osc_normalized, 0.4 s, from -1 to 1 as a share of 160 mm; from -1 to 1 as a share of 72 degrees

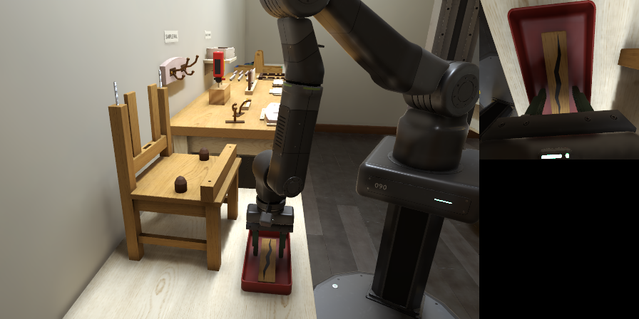R 330 -279 17, 0 0 -100, 46 -89 0, 52. Base. Camera 942 35 531, -78 -51 -37, -55 83 1

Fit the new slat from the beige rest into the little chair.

[-0.063, -0.028, 0.322, 0.005, 0.003, 0.003, -0.05, 0.000, 0.000, 0.000]
